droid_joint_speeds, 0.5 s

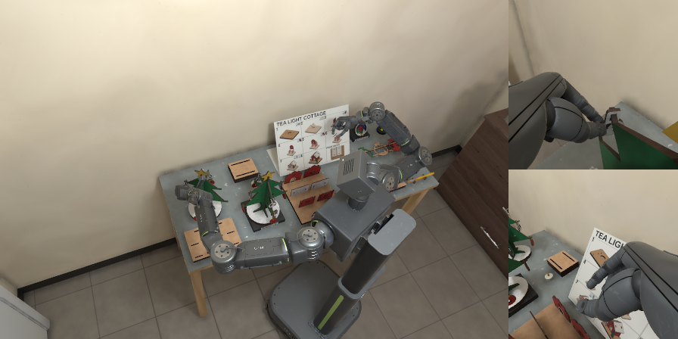R joints -30 71 60 126 111 -73 34, 370 -313 1141, -6 64 -77, 100 9 0, 8, tips 12 25 105, 13 54 106, 5 37 62, -8 34 55, -18 33 50. L joints 79 61 -89 88 44 -38 111, 675 332 991, 49 -49 -72, -71 -71 0, 0, tips 12 -33 105, 14 -45 106, 6 -36 56, -8 -34 51, -18 -34 46. Torso joints 729. Base. Camera -186 810 2436, 41 -43 -80, -68 -73 5

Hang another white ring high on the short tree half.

[0.00, 0.00, 0.00, 0.00, 0.00, 0.00, 0.00, 0.90, 0.000, 0.000, 0.000, 0.000, 0.000, 0.000, 0.000, 0.000, 0.000, 0.000, 0.000, 0.000, 0.000, 0.000, 0.000, -0.01, 0.00, 0.00, 0.00, 0.00, 0.00, 0.00, 0.99, -0.003, 0.019, 0.005, -0.001, -0.016, 0.004, 0.000, 0.000, 0.000, 0.000, 0.000, 0.000, 0.000, 0.000, 0.000, 0.000, 0.000, 0.000, 0.000]
